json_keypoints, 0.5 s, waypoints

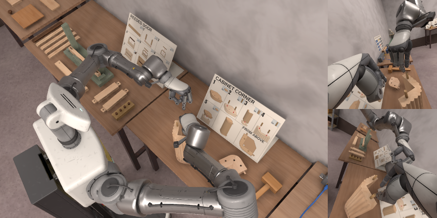R 472 -64 348, 4 10 -99, 32 94 11, 7, tips 16 34 135, 17 67 135, 7 47 80, -11 43 71. L 526 29 372, -10 -40 -91, -58 77 -27, 0, tips 22 -47 87, 19 -51 134, 7 -47 80, -11 -43 72. Camera 145 -606 1572, 21 48 -85, 83 -55 -10
{"right": {"points": [466.6, -76.2, 467.5, 467.6, -77.0, 346.7, 476.2, -51.2, 349.7], "thumb": [15.7, 33.7, 134.6], "index": [16.9, 67.4, 135.2], "middle": [7.1, 47.1, 80.0], "ring": [-10.6, 43.4, 71.1]}, "left": {"points": [537.1, 76.7, 481.5, 519.7, 36.7, 369.3, 531.3, 21.3, 374.7], "thumb": [22.5, -47.5, 86.7], "index": [18.8, -51.1, 134.3], "middle": [7.1, -47.0, 79.9], "ring": [-10.5, -43.3, 71.8]}}

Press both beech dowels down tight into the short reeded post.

{"right": {"points": [461.8, -98.7, 460.3, 467.3, -84.5, 340.4, 477.1, -59.2, 347.1], "thumb": [15.5, 33.5, 134.2], "index": [16.8, 67.6, 135.7], "middle": [7.0, 47.1, 79.9], "ring": [-10.6, 43.5, 70.5]}, "left": {"points": [466.6, 41.9, 461.5, 471.0, 23.7, 342.6, 476.0, 4.9, 347.3], "thumb": [22.4, -47.6, 87.6], "index": [18.5, -52.0, 134.9], "middle": [7.1, -47.0, 79.8], "ring": [-11.4, -42.7, 72.6]}}
